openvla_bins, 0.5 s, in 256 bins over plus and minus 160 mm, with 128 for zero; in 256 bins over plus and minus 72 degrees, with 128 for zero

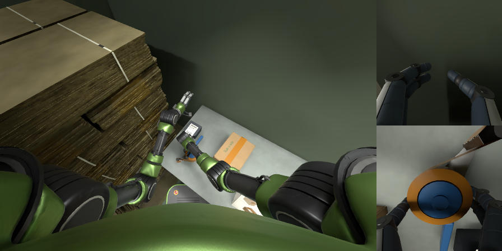R 32 226 1000, 0 51 86, -89 -40 23, 100, tips 0 -58 146, 12 59 147, -12 58 148. L 9 -185 803, 53 -77 37, -11 37 92, 30, tips 0 24 145, 12 -23 146, -12 -23 147. Base. Head 0 60. Camera 1038, 0 -50 -87

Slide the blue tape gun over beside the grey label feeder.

179 106 143 128 127 127 172 128 128 128 128 128 128 128 128 128 128 128 128 128 128 128 61 128 128 128 128 128 128 128 128 128 128 128 128 128 128
